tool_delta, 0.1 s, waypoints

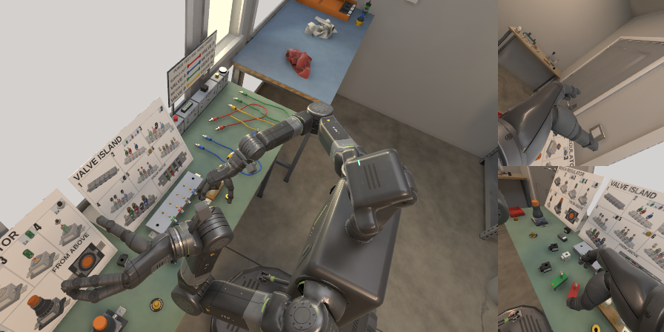R 49 947 548, 3 89 -46, -99 -3 -11, 74, tips 15 2 124, 24 92 126, 6 91 125, -10 40 66, -21 39 60. L -181 555 200, -98 -7 16, 16 1 99, 96, tips 15 12 123, 21 -106 124, 4 -106 125, -13 -107 122, -28 -104 102. Base. Camera 1065, 14 79 59, 99 -17 0

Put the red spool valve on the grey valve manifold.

R486501527503504501491t500511501i499493500m500495500r500500500l500500498 L500500501500500500500 B500500500
